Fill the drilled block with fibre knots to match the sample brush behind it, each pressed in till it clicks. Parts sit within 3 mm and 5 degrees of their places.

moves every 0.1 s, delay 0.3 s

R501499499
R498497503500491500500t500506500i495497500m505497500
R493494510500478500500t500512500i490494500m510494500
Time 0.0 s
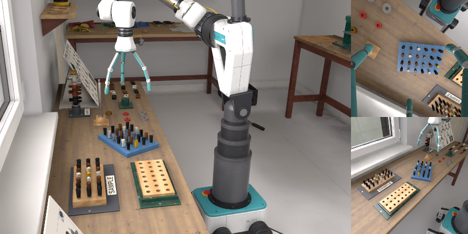C521 R454614634500600500528500404175t500404700i583548700m417548700e462515719

R488491518500463501500t500512500i490494500m510494500
R484488523500453501500t500511500i491495500m509495500
R483488524500451500500t500511500i490495500m510495500e506517528
R484488522500453500500t500511500i490495500m510495500e507514525
R488491517501464500500t500511500i491495500m509495500
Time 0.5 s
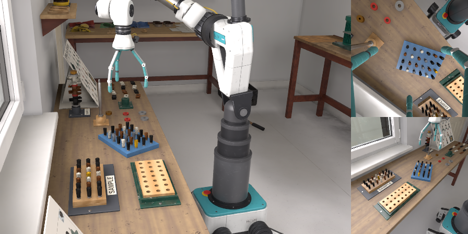C521 R450612639500600500559500420152t500418700i572541700m428541700e463519725

R494494509501479501500t500511500i491494500m509494500
Rt500511500i491494500m509494500
Rt500511500i490494500m509494500
Rt500511500i490495500m510494500
R501499499500500500500t500511500i490495500m510495500
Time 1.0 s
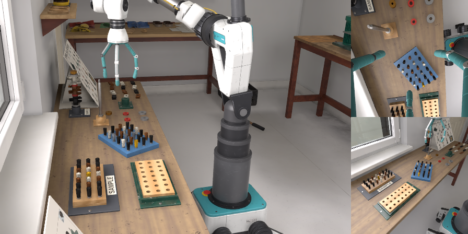C521 R445609646500600500589500455117t500436700i557532700m443532700e465522732

Rt500511500i490494500m510495500
Rt500512500i490494500m510494500
Rt500512500i490494500m510494500 B500505500
Rt500512500i490494500m510494500 B500517500
Rt500512500i489494500m511494500 B499532500
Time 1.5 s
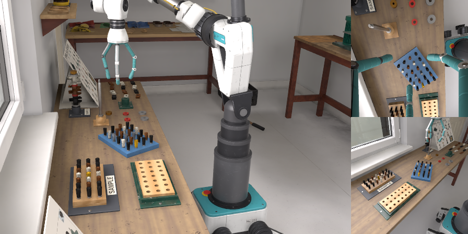C521 R445609646500600500589500455081t500454700i541524700m458524700e465522731

R503498494t500513500i489494500m511494500 B499546500
Rt500513500i489494500m511494500 B499557500
Rt500513500i489493500m511494500 B499562499
Rt500506500i490494500m510494500 B499562499
Rt500504500i495497500m505497500 B499557500
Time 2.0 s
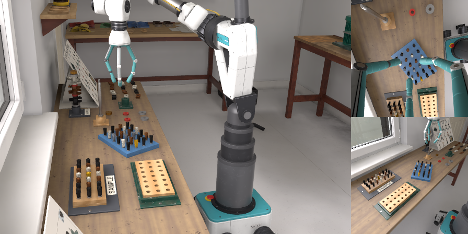C521 R450609630500600500589500455043t500475700i525515700m475515700e469521713

Rt500503499i497499499m502498499 B500549500
Rt500501500i499499500m501499500 B500537500
B500522500
B499508501
Rm501500500
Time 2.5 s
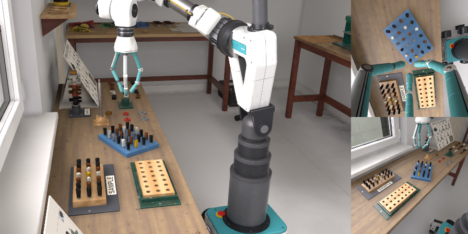C521 R459609601500600501589501455023t500483699i516509699m484509699e478522688

hold
hold
hold
hold
hold
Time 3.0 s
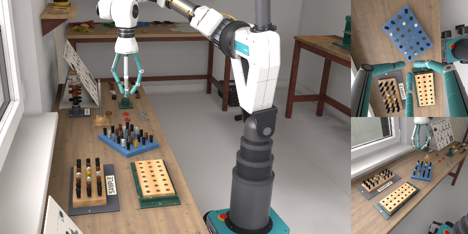C521 R459609602500600500589500455022t500482700i515509700m485509700e479523688

hold
hold
hold
R501506498500495500500
R502514495500489500500
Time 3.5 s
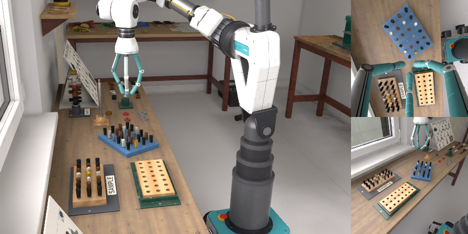C521 R459609600500600500589500455022t500482700i515509700m485509700e479522686

R502528492500479500500
R502538489500471500500
R502548488500463500500
R502554487500459501500e482525487
R502557488500457501500e482527486
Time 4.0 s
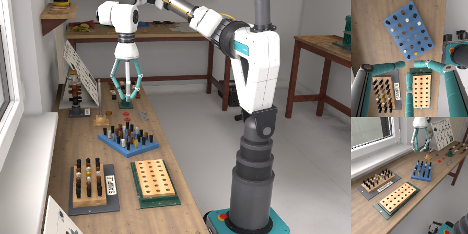C521 R459617598500600500597500474022t500482700i515508700m485509700e475526684

R502557490500457501500e484527485
R502552493500461500500e486528489
R501545495499466500500e489526491
R501533497499475500500
R502523498500482501500
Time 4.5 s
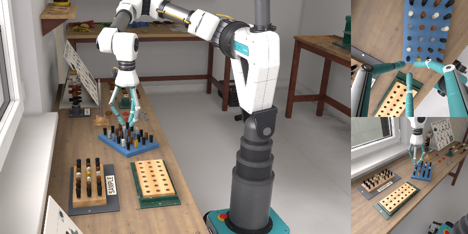C521 R460641594500600500594500535022t500482700i515508700m485509700e468537677

R501512499500490501500
hold
hold
hold
hold
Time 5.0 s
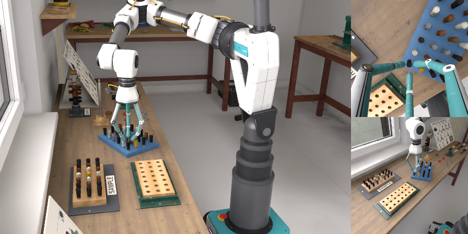C521 R460651593500600500582500558022t500482700i515508700m485509700e465542674

hold
hold
R502498498
hold
R502497498
R502498499
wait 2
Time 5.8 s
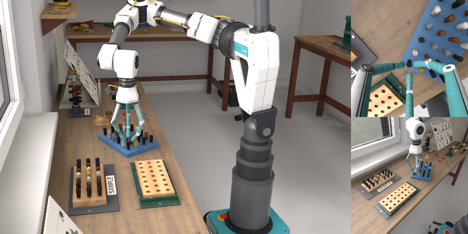C521 R460651593500600500582500558022t500482700i515508700m485509700e465542674

hold
R501503499
R501507500
R500512500
R500513500
R500513499
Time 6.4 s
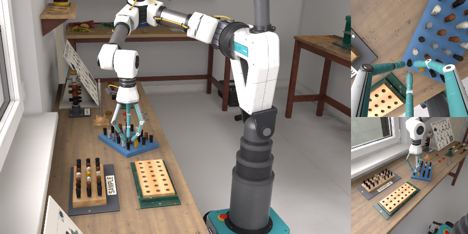C521 R460652593500600500582500558022t500482700i515508700m485509700e465543674

R501511499
hold
hold
R501500500
hold
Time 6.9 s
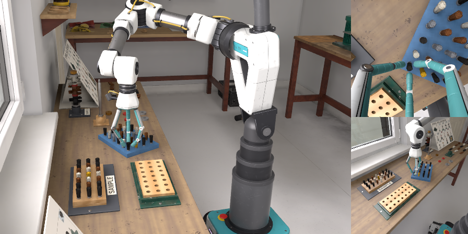C521 R460657593500600500582500558022t500482700i515508700m485509700e464546673

hold
R501499499
hold
Rt500506500i495497500m505497500
hold
Rt500506500i495497500m505497500
Rt500502499i497499499m502499499
Rt500507498i491495497m508495497
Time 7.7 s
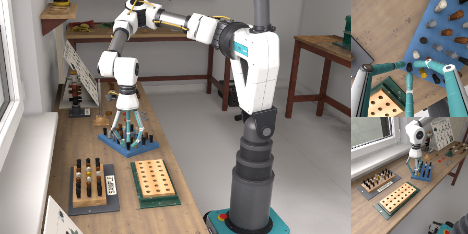C521 R460658593500600500582500558017t500486700i513507700m487508700e464546673

Rt500512496i485492494m514491494
Rt500514495i483490493m518490493
hold
R501494500
R501486500i483490492
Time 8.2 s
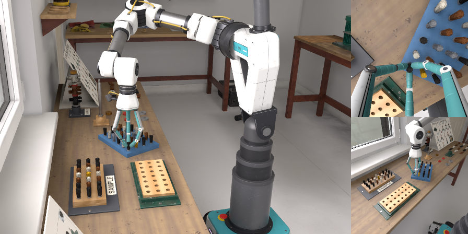C521 R460658593500600500582500558008t500490699i509505699m491506699e464546673

R502473497e505487506
R504460492500499500500e505482501
R508458479e501479488
R513467462e494482470
R517481446500498500500
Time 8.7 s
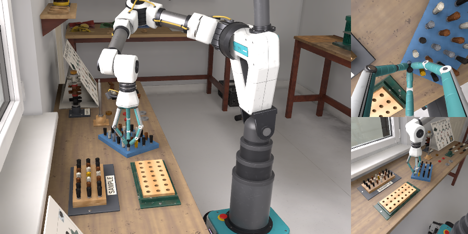C521 R460652593500600500582500558007t500491699i509505699m491506699e465542674

R520491438
R522497435500498500500
R521499435500498500500
R522499435e494503438
R522499435499498500500e498503438
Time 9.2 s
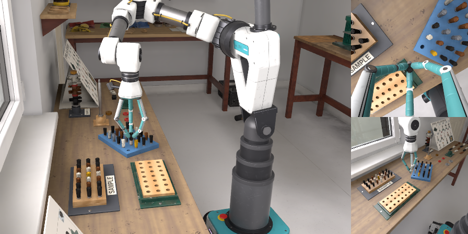C521 R466642574500600500580500560007t500491699i509505699m491506699e461537654

R522499436499498500500e502503438
R521499436499498500500
R521499436500498500500
R521501436499498500500m516489493
R520507440499498500500
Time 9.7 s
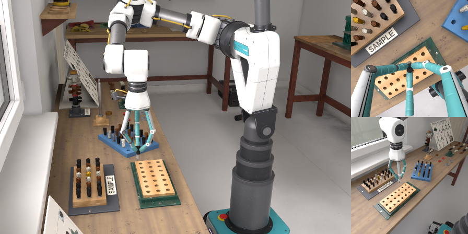C521 R475642547500600500579500562007t500491699i509505699m491506699e461538626

R517514449
R513519463
R508520479500499501500
R503516491
R501509498
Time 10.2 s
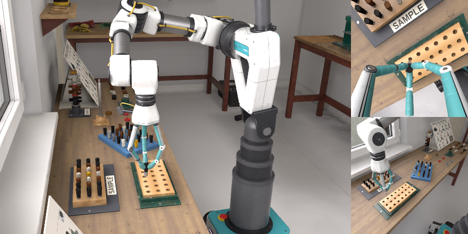C521 R483645522501600500577499564007t500491699i509505699m491505699e465544603

R501503500499500500500
R501500500
hold
hold
R502500500
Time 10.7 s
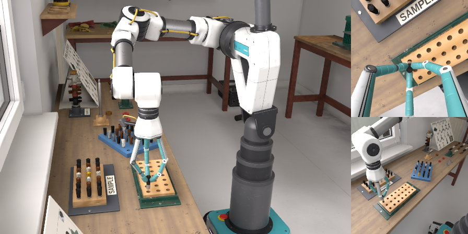C521 R484650518500600500576500565007t500491699i509505699m491505699e466547600

R502501500
R502504500
R502507499
R502509499t500512496
R501510500
R501509500m517490493
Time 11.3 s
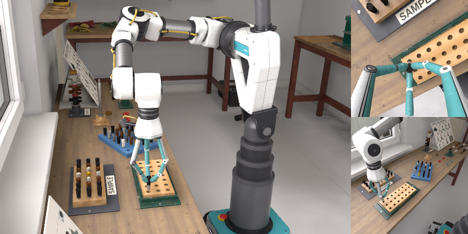C521 R484651518500600500576500564007t500491699i509505699m491505699e466548600

R501507500
R501504499
hold
hold
hold
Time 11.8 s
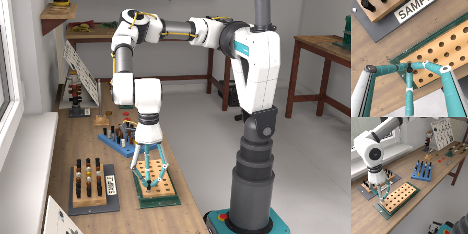C521 R484655518500600500576500564007t500491699i509505699m491505699e466550599

Rt500509497i488493495m513493495
Rt500503499i496498498m504497498
Rt500499500i501500500m499500500
Rt500499500i501500500m499500500
Rt500498500i501501500m498501500
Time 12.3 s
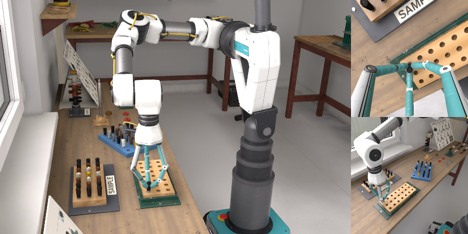C521 R484656518500600500576500564008t500490699i509505699m491506699e466550599

Rt500498500i502501500m498501500
Rt500495500i504503500m496502500
hold
hold
Rt500499500
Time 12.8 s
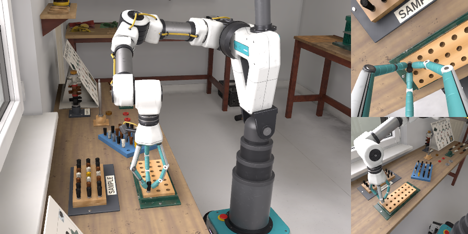C521 R484656518500600500576500564015t500486699i512507699m487507699e466550599

R501498500t500499500
R501490500
R501481501
R500472510500502500500e498481512
R499469522500504500500
R497476541500507500500
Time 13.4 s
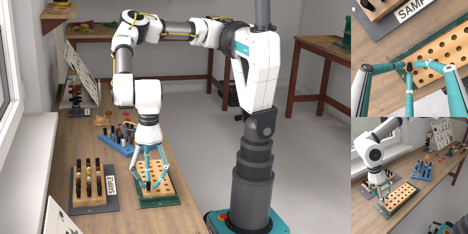C521 R484654518500600500576500564022t500483699i515509699m485509700e466548600

R495487556500510500500
R493496566501511500500
R493499569501512500500
R493499569501512500500
R493499569501512500500e496491565
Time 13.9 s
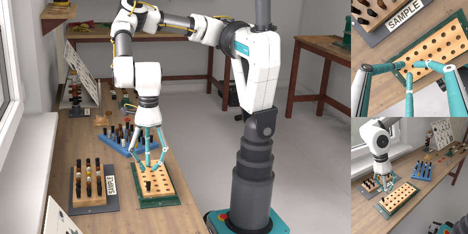C521 R482645533500600499582501557022t500483699i515509699m485509700e462539617

R493499569501511499500e500492567
R494500568501511499500e504493566
R494499568501511500500
R494499568501512500500
R493500569501512500500
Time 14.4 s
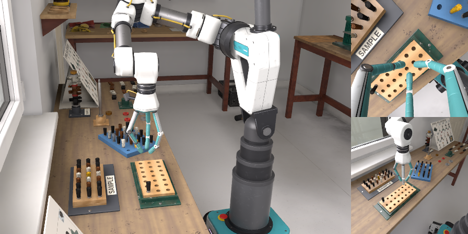C521 R479645563500600499591500542022t500483699i515509699m485509700e461535645

R493501568501512500500
R494505562501510500500
R496510552501509500500e520521558
R498515535501507500500e514523540
R499516519501505500500
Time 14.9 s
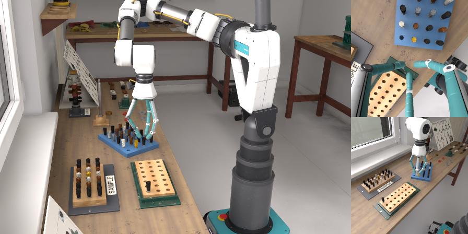C521 R475645592500600499597500526022t500483699i515509699m485509700e468536676

R499510507
hold
hold
hold
hold
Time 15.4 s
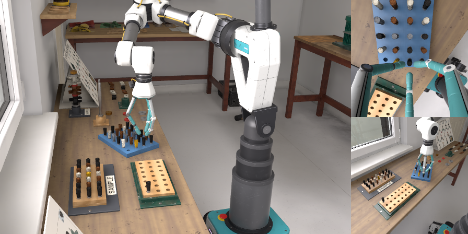C521 R474651605500600500598500518022t500483699i515509699m485509700e471542685

R501500499
R500502499
R500506500
R500509500
R501511500
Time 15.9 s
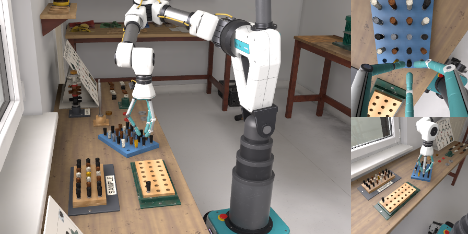C521 R474651605500600500598500518022t500483699i515509699m485509700e471542685

R501512499
R501510499
R501508499
R501505499
hold
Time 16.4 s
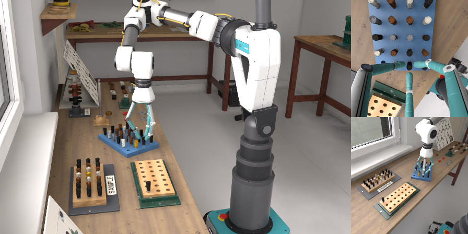C521 R474656605500600500598500518022t500483699i515509699m485509700e470545684

hold
hold
Rt500502500i498499500m502498500
Rt500505500i496498500m504497500
Rm504498500
Rt500504500i496498500m505498500
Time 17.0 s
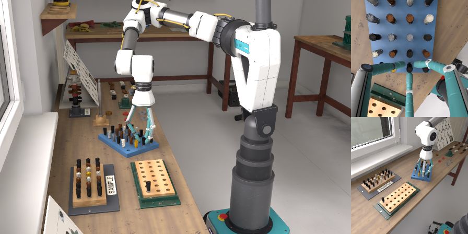C521 R474658605500600500598500518021t500483699i515509699m485508700e469546684

Rt500504500i496497500m504498500
Rt500503499i496497498m505497498
Rt500508497i490494495m511494495
Rt500513495i484491492m517490492
R501497500i484491493
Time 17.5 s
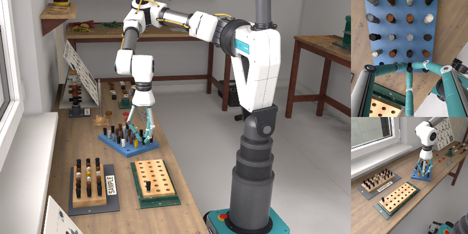C521 R474658605500600500598500518010t500489700i510506700m490506700e469546684

R501491500m515491493
R501481499
R502468495500497500500
R503458488500494500500e504480499
R507462472500490500500t500510496i487492495m512493495e495480482
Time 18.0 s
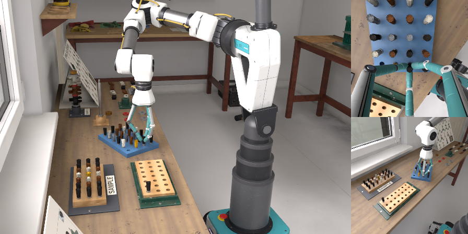C521 R474656605500600500598500518008t500490699i510506698m492505699e470545685

R510472455500488500500t500507497i489494496m509495496e485483459
R513485442500487500500e479488443
R515494436500486500500
R515498435500486500500m510494496
R515500435500486500500
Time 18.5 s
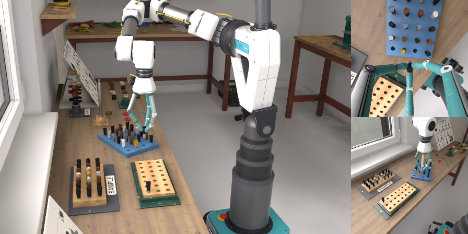C521 R476642592500600500595500531008t500490698i510506699m491505699e466537673

R514500435499487500500e489503436
R514499436499487500500
R515499436499486500500
R514498436499486500500
R515499436499486500500
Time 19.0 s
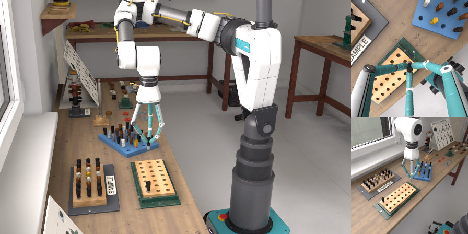C521 R482643564500600500587500549008t500489698i510506699m491505699e460537643

R515499436499487500500
R515501436500486500500
R514503438500487501500e513510443
R512511445499488501500
R510517456499490501500
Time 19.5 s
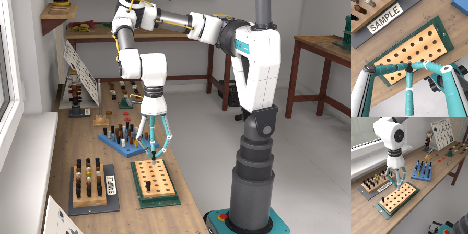C521 R488642537501600500575499566008t500489698i510506699m491505699e462541617

R507521473499492500500
R503519487499495500500
R501512496
hold
hold
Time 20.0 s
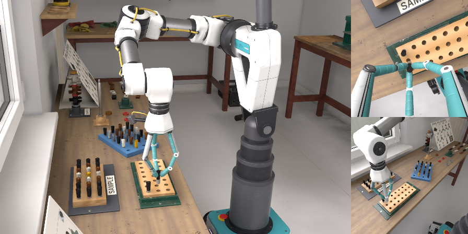C521 R491649520500600500565499576008t500489698i510506699m491505699e466547600

hold
R502502500
R502506500
R502509500
R502511499
R501510499
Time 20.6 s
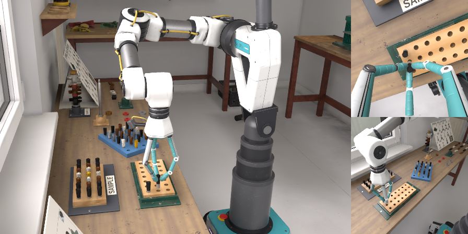C521 R491651520500600500564500577008t500489698i510506699m491505699e466549600

R501508499
R500505500
R501502500
hold
hold
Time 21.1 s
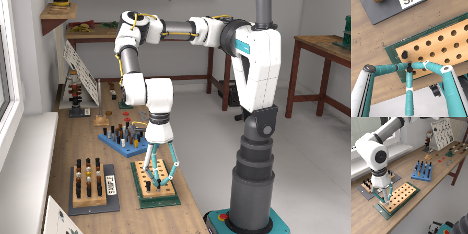C521 R492655520500600500564500577008t500489698i510506699m491505699e466551599

Rt500506498i492495497m508496497
Rt500502499i497498499m503499499
Rt500499500i501500500m499500500
Rt500499500i501501500m499500500
Rt500498500i501501500m498501500
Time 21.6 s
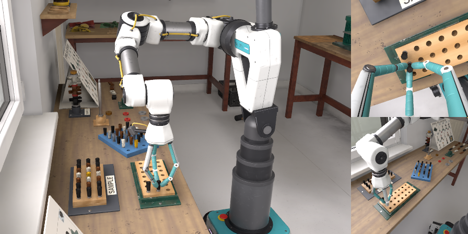C521 R492656520500600500564500577009t500489698i510506699m491505699e466551599

Rt500498500i502501500m498501500
Rt500498500i502501500m498501500
Rt500498500m497502500
R501498499t500498500i502501500m497502500
R501491499t500498501
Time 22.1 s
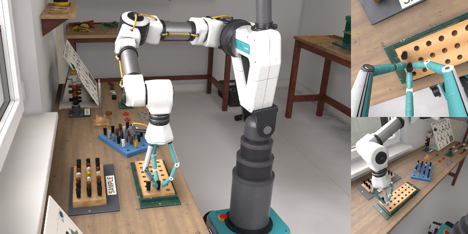C521 R492656520500600500564500577015t500486698i513507699m488507699e466551599

R501482500t500498501
R500471506
R499465515500501500500
R497472533500503500500
R495485550500504500500
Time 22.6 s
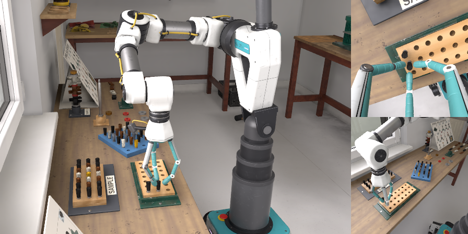C521 R492651520500600500564500577021t500483699i515508699m485508699e466548601

R494495561500505500500e486488555
R493499565501505500500e488489558
R493499566501506500500e491491560
R493499566501506500500e494493562
R494499566501505500500e497495564
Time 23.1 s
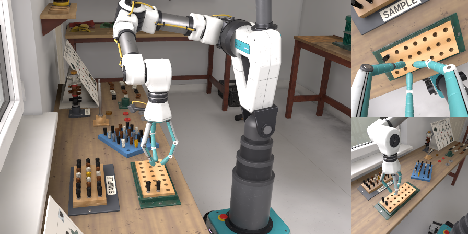C521 R489644540500600499568501573021t500483699i515508699m485508699e461541620

R494499566501505500500e501494566
R494499565501505500500e505496566
R493500565501505500500e509498568
R493499565501505500500e513502572
R493499565501505500500e518503573
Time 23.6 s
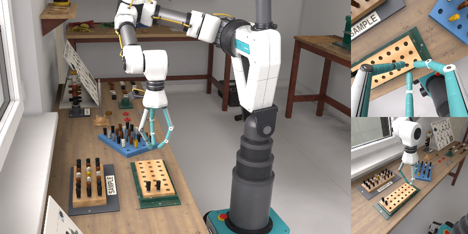C521 R486644569500600499574501567021t500483699i515508699m485508699e460538647

R494500565501506499500e524504574
R494502563501505500500
R495507557501505500500
R496514547501504500500
R497517530501503500500
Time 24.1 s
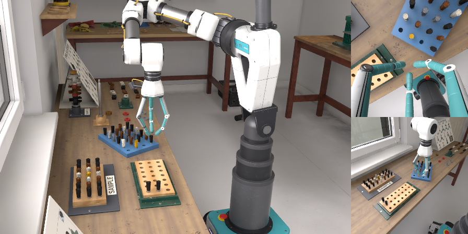C521 R482644597500600499579501561021t500483699i515508699m485508699e468538679

R499517516501502500500
R501511505
hold
hold
hold
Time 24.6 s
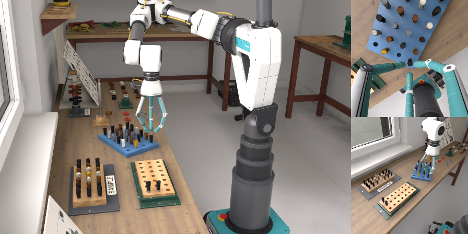C521 R480651610500600500582500558021t500483699i515508699m485508699e474544692

R501503499e500508503
R501507499
R501511500
R500511500
R502512500
R501511499
